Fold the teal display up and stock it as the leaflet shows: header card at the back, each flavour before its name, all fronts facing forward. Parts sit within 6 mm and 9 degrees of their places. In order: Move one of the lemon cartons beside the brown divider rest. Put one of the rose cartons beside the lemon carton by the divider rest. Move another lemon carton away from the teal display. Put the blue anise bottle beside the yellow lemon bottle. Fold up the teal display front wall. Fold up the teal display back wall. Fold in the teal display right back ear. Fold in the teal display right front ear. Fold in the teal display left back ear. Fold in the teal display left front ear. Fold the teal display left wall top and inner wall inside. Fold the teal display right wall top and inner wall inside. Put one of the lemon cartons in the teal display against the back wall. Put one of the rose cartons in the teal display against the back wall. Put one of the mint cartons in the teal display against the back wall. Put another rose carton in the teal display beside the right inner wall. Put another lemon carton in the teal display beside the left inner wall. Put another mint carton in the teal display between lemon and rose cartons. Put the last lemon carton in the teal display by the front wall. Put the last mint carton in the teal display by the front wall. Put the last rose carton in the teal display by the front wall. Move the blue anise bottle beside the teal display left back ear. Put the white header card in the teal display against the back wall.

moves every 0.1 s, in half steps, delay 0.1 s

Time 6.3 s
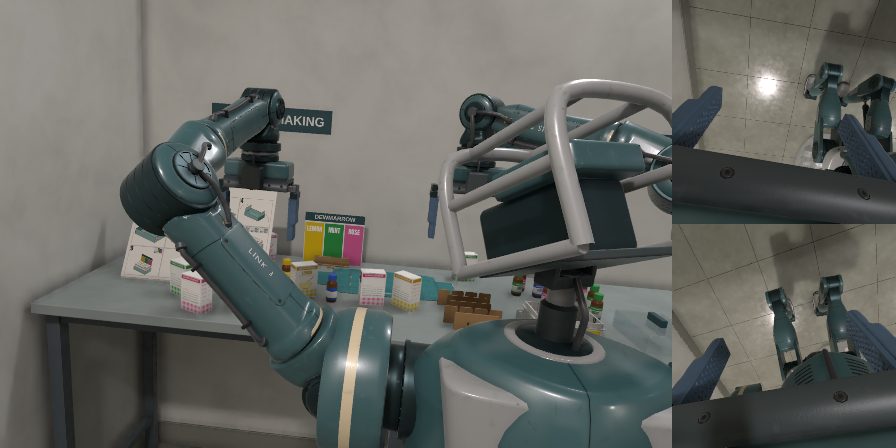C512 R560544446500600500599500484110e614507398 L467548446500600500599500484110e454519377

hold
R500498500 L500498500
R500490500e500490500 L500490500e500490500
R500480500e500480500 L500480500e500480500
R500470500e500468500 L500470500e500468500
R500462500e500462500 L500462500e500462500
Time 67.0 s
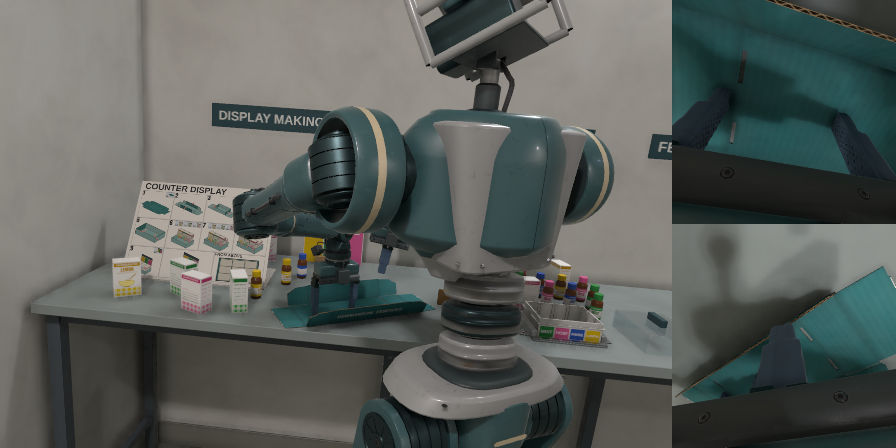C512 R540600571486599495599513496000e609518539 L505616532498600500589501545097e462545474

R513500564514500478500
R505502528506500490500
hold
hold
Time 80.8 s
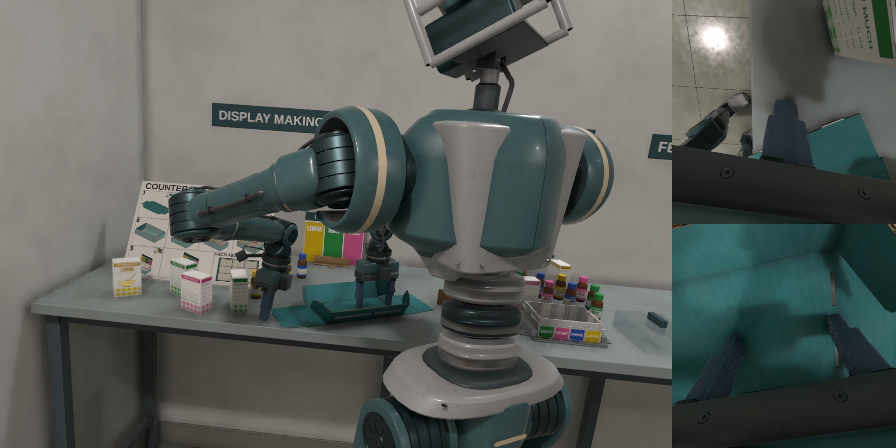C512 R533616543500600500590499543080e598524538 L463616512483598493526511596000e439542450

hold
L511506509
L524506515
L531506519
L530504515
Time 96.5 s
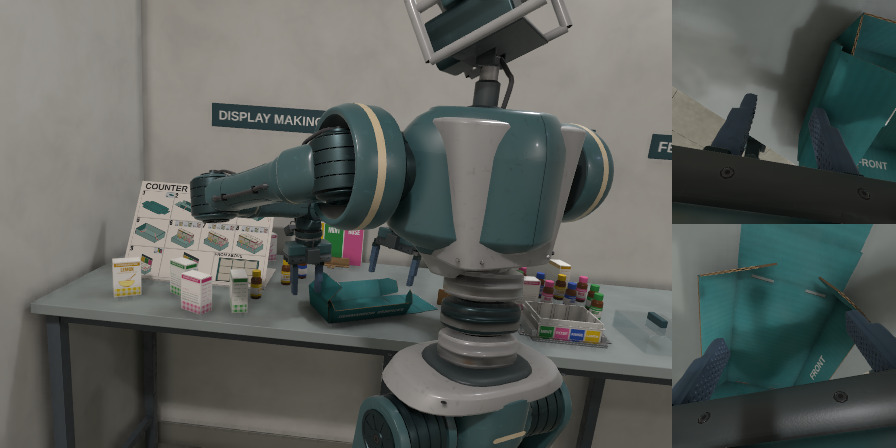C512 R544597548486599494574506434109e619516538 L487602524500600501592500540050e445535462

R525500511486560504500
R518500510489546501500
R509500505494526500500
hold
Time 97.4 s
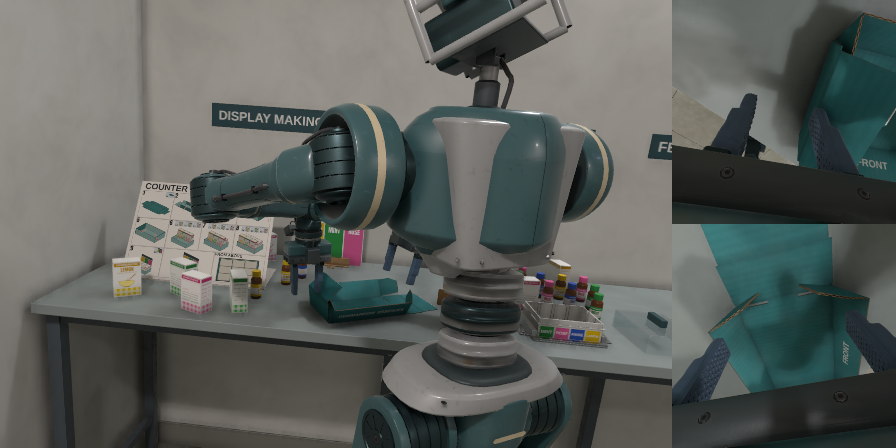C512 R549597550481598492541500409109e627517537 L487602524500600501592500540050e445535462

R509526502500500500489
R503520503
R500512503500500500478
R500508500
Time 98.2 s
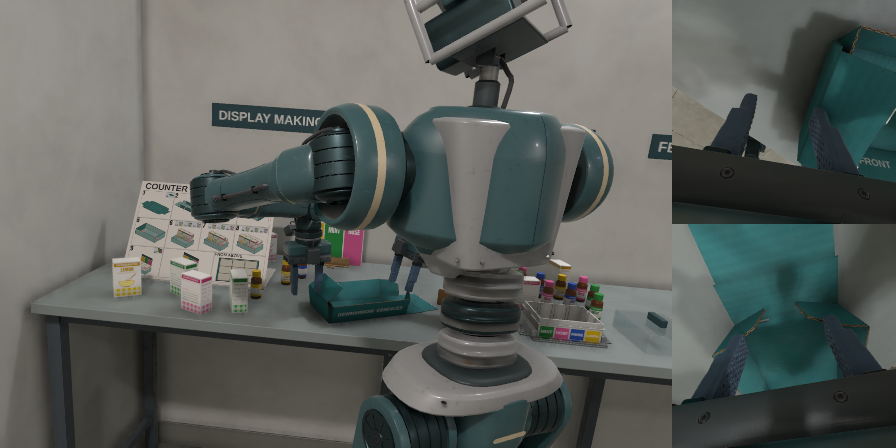C512 R551603551480598492541501409071e628520536 L487602524500600501592500540050e445535462

R500512500500500500487
R500514500
R500512500
hold
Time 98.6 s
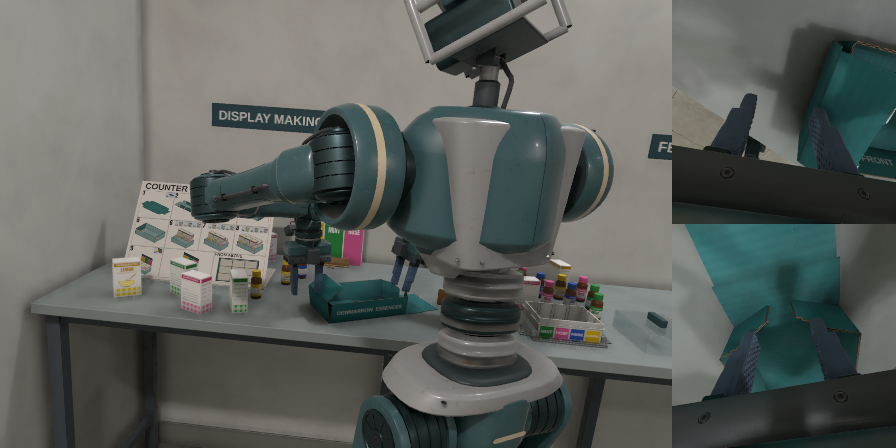C512 R551604551480598492541501409048e628520536 L487602524500600501592500540050e445535462

R501512498
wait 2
L506498500
L510492501499500502500
L517494504
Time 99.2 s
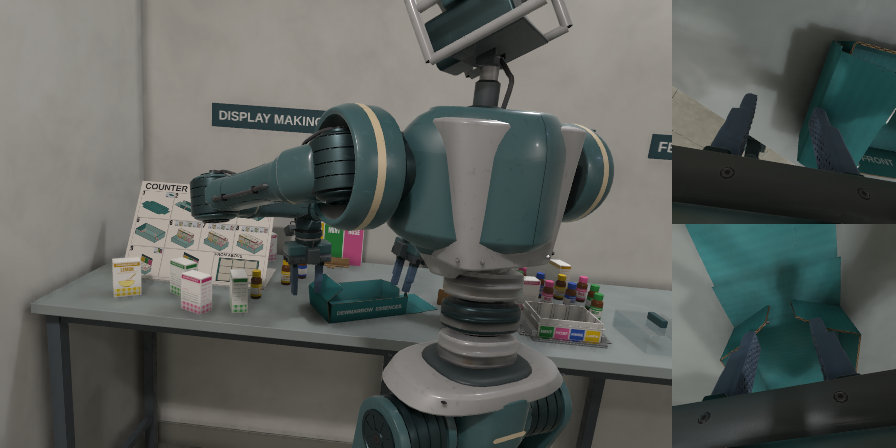C512 R551604551480598492541501409048e628521536 L487602524500600500592500540050e445535462

L521502510500500500496
L525512511
L526520512500500500490
L534518516
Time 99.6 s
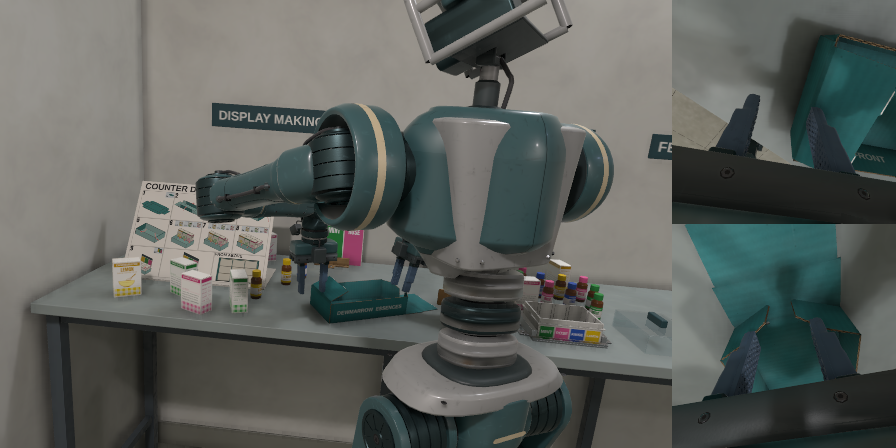C512 R551604551480598492541501409048e628521536 L491602525499600500591500540045e447536465

L534518516500500500495
L532518515498500499500
L523516510
L512510505
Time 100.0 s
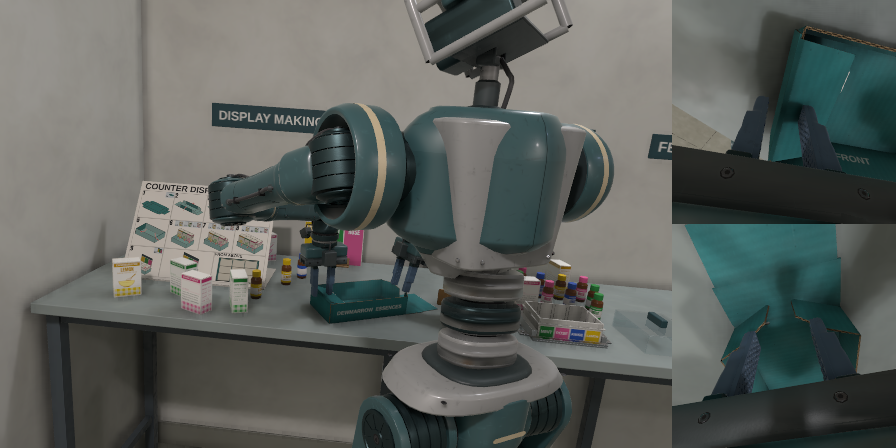C512 R551605551480598492541501409048e628521536 L498604528499600500592500540029e452538469

L503512503
L499518502
L499524502500500500497
L497524500
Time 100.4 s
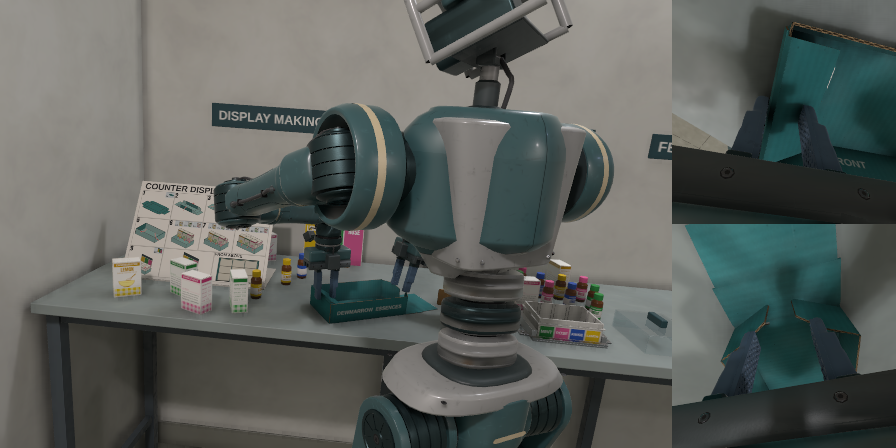C512 R551605551480598492541501409048e628521536 L499606529500600500592500540030e454539470

L496522499500500500493
L494518498
L496514499500500500492
L493512499
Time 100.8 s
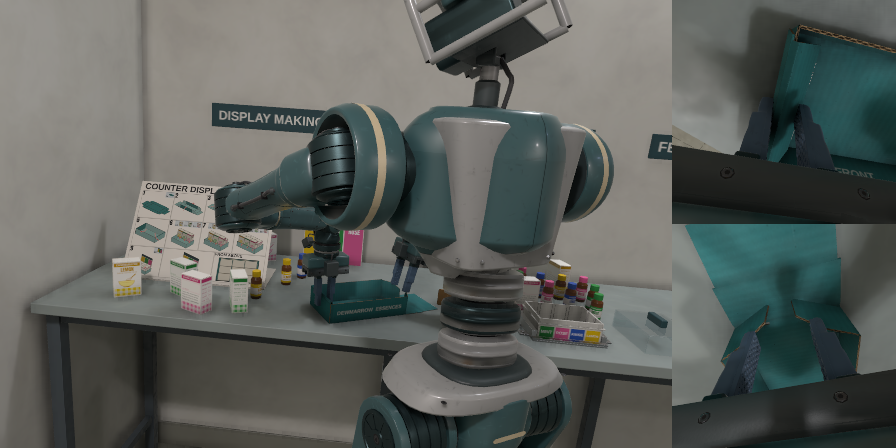C512 R551605551480598492541501409048e628521536 L499610528500600501592500540021e454541469

L496510499500500500494
L494508498
L496508499
hold
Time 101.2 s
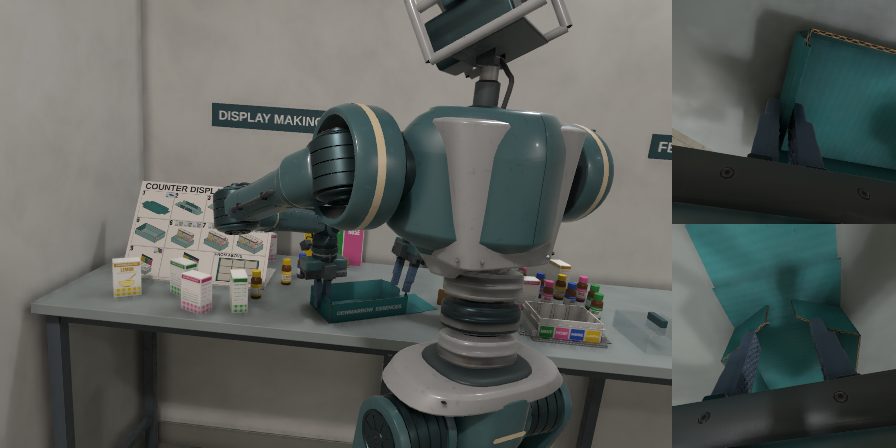C512 R551605551480598492541501409048e628521536 L497612528499600500592501540009e454542468

hold
hold
L497504500500500500497
R503510500498500499486 L496506499
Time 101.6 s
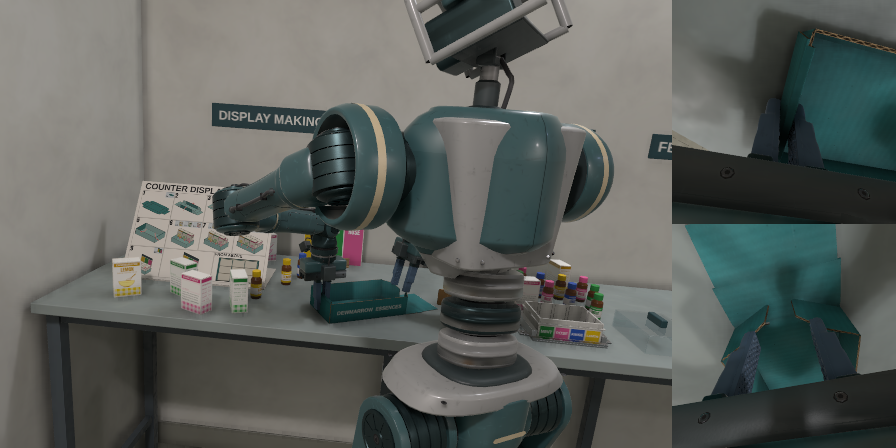C512 R551605551480598492541501409048e628521536 L497613528499600500592500540009e454542468

R512502505 L496508499
R523496510498500499485 L496512499
R532504515
R534522516
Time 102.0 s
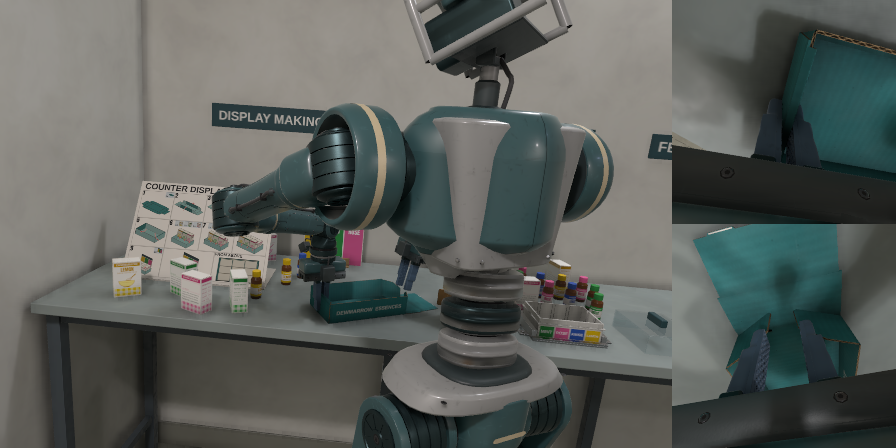C512 R554604552480598491541500409030e629520536 L497613528499600501592500540006e454542468

R522544511
R500552500
R475538489499500504500
R456518481495500512503
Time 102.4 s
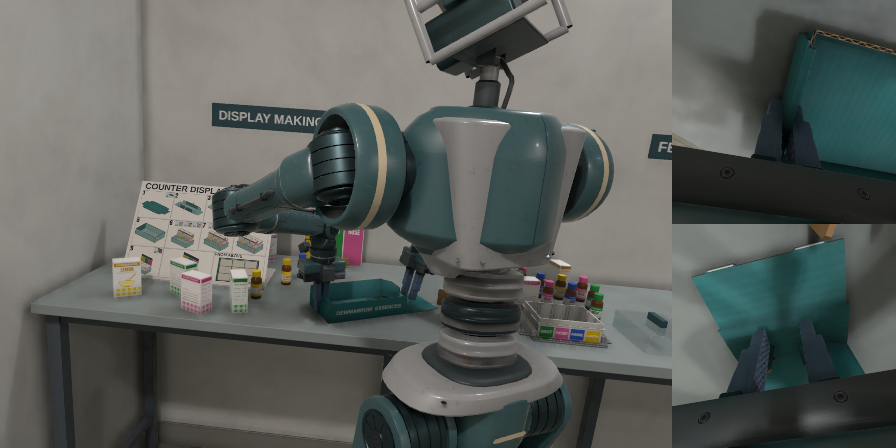C512 R557613553480598491541500409030e631524535 L497613528499600501592500540006e454542468

R447506479493502518500
R446502477492502519515
R450500478490500521500e490516499
R455500482490500521524e493512499
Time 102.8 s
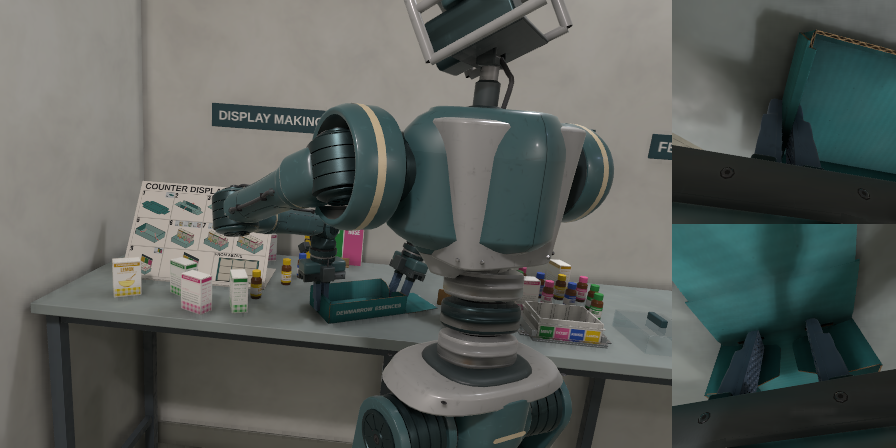C512 R547614549470595487540500408041e627528535 L497614528499600501592500540006e454542468

R465500486494500513500e493512499
R477500490498500506514e492508501
R487500494
R498498499501500498490
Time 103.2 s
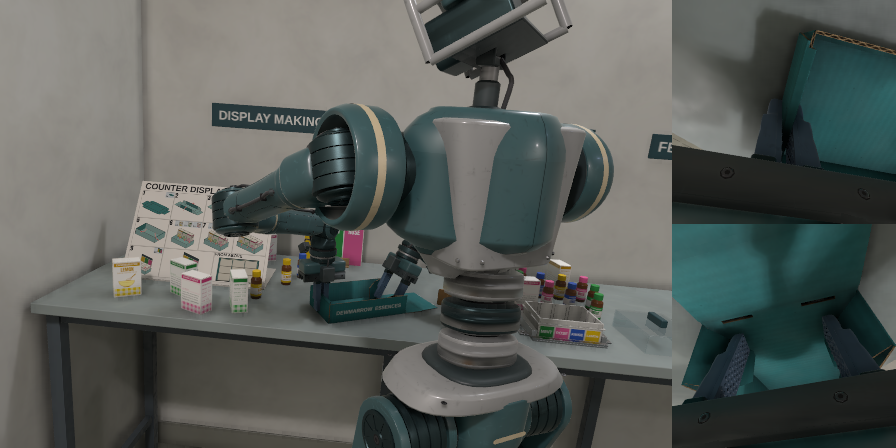C512 R540614546461590483540500409070e625530535 L497614528500600501592500540006e454543467

R526486512505500491460
R554472526510500479490
R578462538513496469460
R587460540518490463460
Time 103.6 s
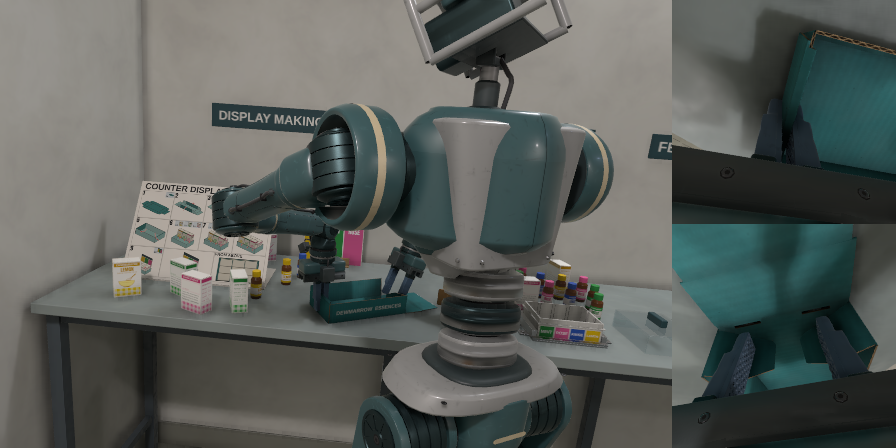C512 R547610549470595487541501409059e627527535 L497614528499600501592500540006e454543467

R585472539520474464460
R578486535520458467460
R571500531518446470461e502476501
R565506529512442474500e499482502
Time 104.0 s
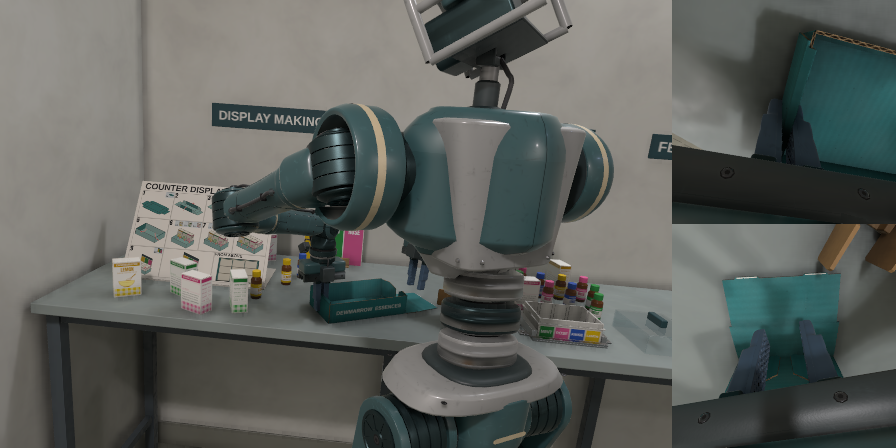C512 R564605557495600498560501420025e631519535 L497614528499600501592500540006e454543468

R559510527509440474500e496490502
R554516526505444475500e496494502
R537530518503460481500 Le500498503
R521544510502478489500
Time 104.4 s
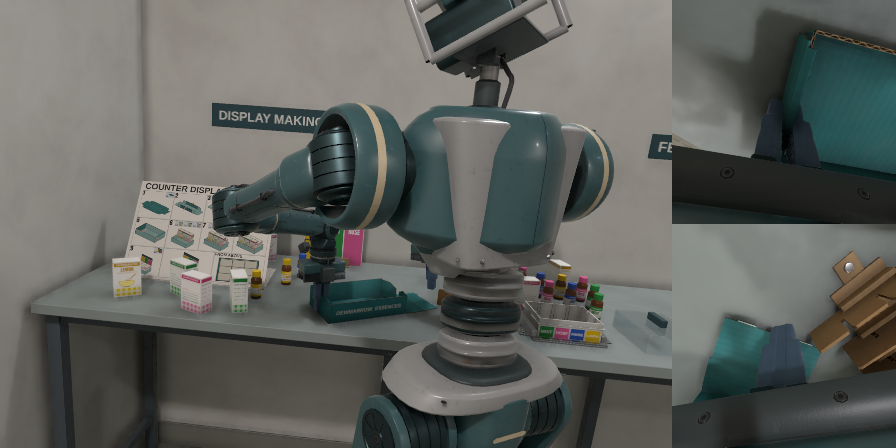C512 R577608562513599505586492450000e631516536 L496614528499600501592500540006e454542468

R507548504
R503546500
R500526500
R500510500
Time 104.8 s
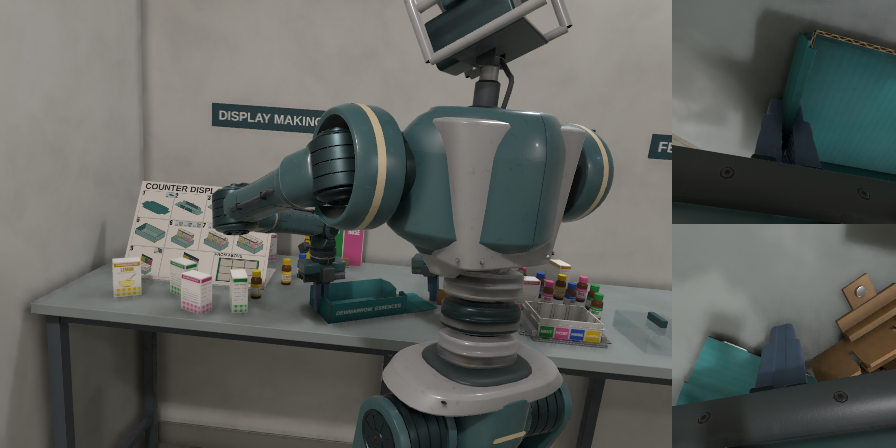C512 R578616563516599507589489456000e628520536 L496614528499600501592500540006e454542468

hold
hold
R486506498500498500500
R473504498
R464504496
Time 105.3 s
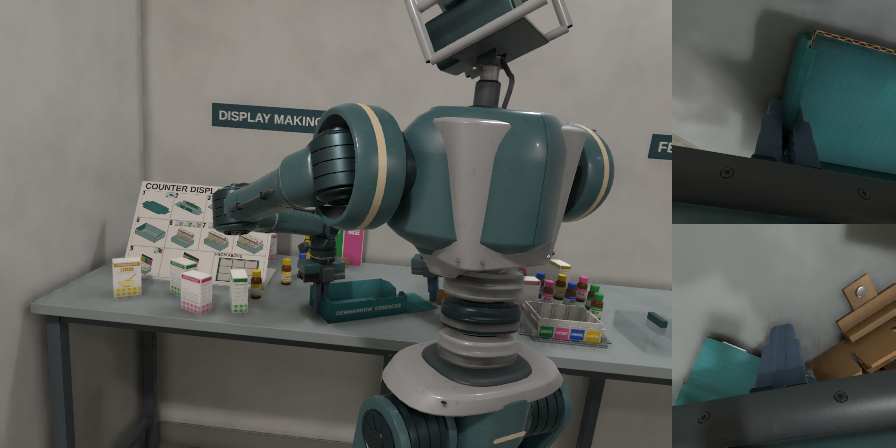C512 R578616563516598507589489456000e627520536 L496614528499600501592501540006e454542468

R470504492
R478502492
R487498494
R487490494500504503500
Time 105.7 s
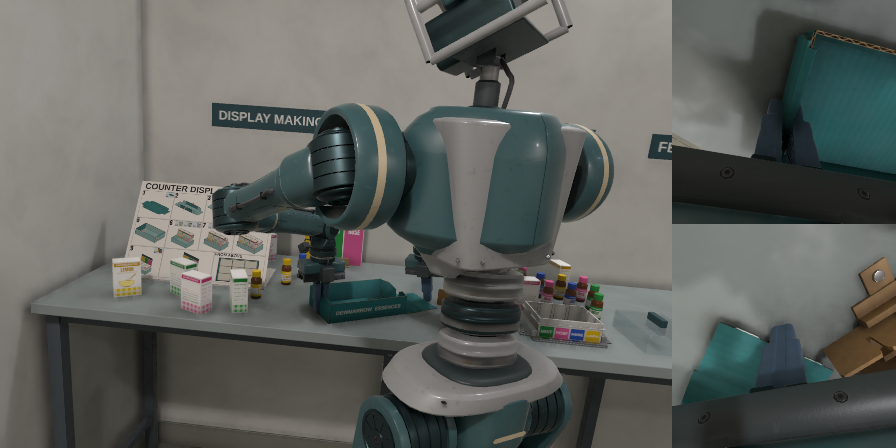C512 R574616562516598508589489456000e624521537 L496614528499600500592501540006e454542468

R488482495500512503500
R487478494500522506500
R484474494499530510500
R480472493500536513500
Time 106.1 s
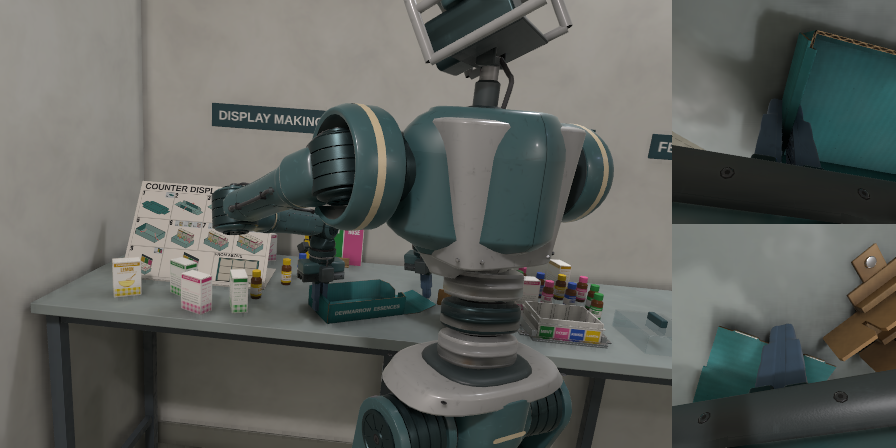C512 R573613562516599507584490447000e624520537 L496614527498600500591501540006e453542468

R477472490500542516500
R472476487500546516500
R468482485500548513500
R466494487501550508500
